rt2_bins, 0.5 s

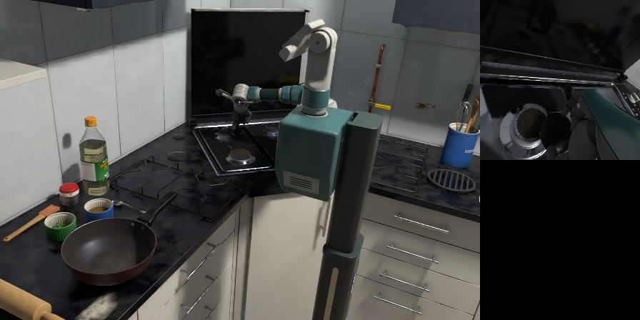R 547 -568 948, 15 8 -99, 14 -99 -6, 36, tips 16 12 116, 16 80 115, 6 45 62, -10 44 56, -22 41 51. Base. Camera -250 1185 1751, 36 -82 -45, -90 -42 6

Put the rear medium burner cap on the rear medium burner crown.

0 131 127 128 130 143 128 201 128 128 128 128 128 128 128 128 128 128 128 128 128 128 128 128 128 128
